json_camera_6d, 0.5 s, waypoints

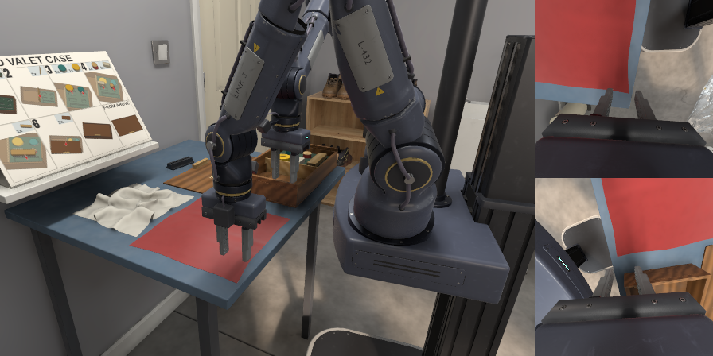R 43 -6 869, -1 92 39, -84 -22 49, 39. L -62 141 676, -1 92 39, 91 17 -39, 39. Base. Camera 451, 1 -92 -39
{"right": {"position": [0.043, -0.006, 0.869], "rotation": [-0.539, 0.326, -0.776, -0.842, -0.217, 0.493], "gripper": 0.039}, "left": {"position": [-0.062, 0.141, 0.676], "rotation": [0.423, -0.348, 0.837, 0.906, 0.169, -0.388], "gripper": 0.039}, "base": [0.000, 0.000, 0.000]}

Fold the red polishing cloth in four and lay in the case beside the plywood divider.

{"right": {"position": [0.042, 0.067, 0.880], "rotation": [-0.426, 0.346, -0.836, -0.905, -0.177, 0.388], "gripper": 0.039}, "left": {"position": [-0.063, 0.157, 0.683], "rotation": [0.425, -0.347, 0.836, 0.905, 0.179, -0.386], "gripper": 0.039}, "base": [0.000, 0.000, 0.000]}
